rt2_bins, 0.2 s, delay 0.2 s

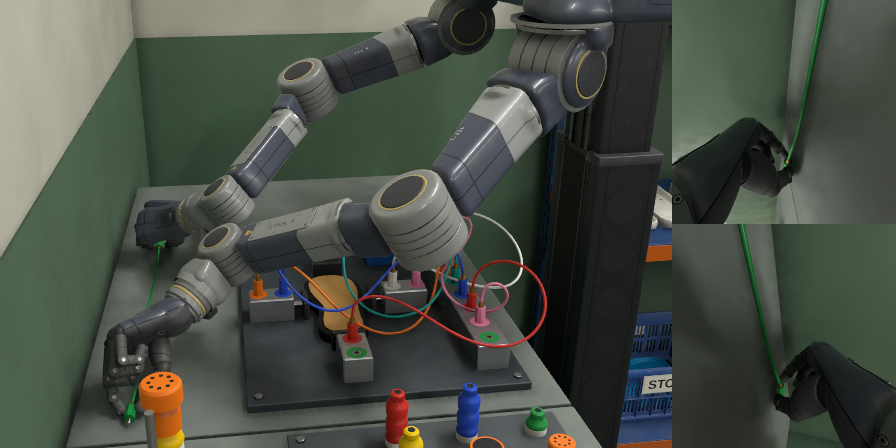R 641 -170 11, 5 -77 -64, 99 -2 10, 7, tips 11 32 124, 15 64 126, 7 44 74, -10 40 66, -22 39 59. L 651 332 11, 9 77 -64, -99 3 -11, 0, tips 13 -37 122, 16 -60 124, 7 -44 71, -10 -40 63, -21 -39 57. Base. Camera 525 1190 593, -14 -92 -38, -99 15 0

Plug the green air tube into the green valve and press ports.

0 128 128 128 128 128 128 251 127 132 128 128 124 128 128 128 128 128 128 128 128 128 128 128 128 128 128 128 128 255 128 130 129 128 126 129 128 128 127 128 128 127 128 128 127 128 128 128
